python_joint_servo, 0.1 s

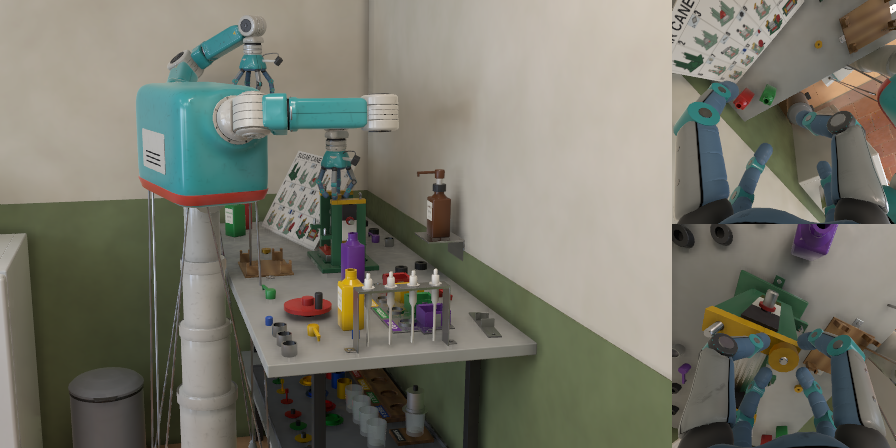R joints 83 41 -79 114 87 -82 -55, 370 -95 220, 0 1 -100, -81 58 0, 41, tips 0 -27 123, 27 0 123, 0 27 123, -27 0 123. L joints 80 89 -37 118 -57 115 -31, 310 348 479, -1 0 -100, -1 -100 0, 38, tips 0 25 123, 63 0 123, 0 -27 123, -63 0 123. Torso joints 589. Base. Camera -792 -2230 646, 47 86 -21, 88 -48 0
right.servo_j([1.455, 0.716, -1.382, 1.988, 1.526, -1.437, -0.962])
right.gripper.move(0.041)
right.move_thumb(0.000, -0.027, 0.123)
right.move_index(0.027, 0.000, 0.123)
right.move_middle(0.000, 0.027, 0.123)
right.move_ring(-0.027, 0.000, 0.123)
left.servo_j([1.405, 1.550, -0.653, 2.067, -0.997, 2.005, -0.548])
left.gripper.move(0.038)
left.move_thumb(0.000, 0.025, 0.123)
left.move_index(0.063, 0.000, 0.123)
left.move_middle(0.000, -0.027, 0.123)
left.move_ring(-0.063, 0.000, 0.123)
torso.move(0.589)
base.move(0.000, 0.000, 0.000)

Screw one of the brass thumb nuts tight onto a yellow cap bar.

right.servo_j([1.457, 0.719, -1.383, 1.992, 1.524, -1.436, -1.458])
right.move_thumb(0.000, -0.028, 0.123)
base.move(0.000, 0.000, 0.001)
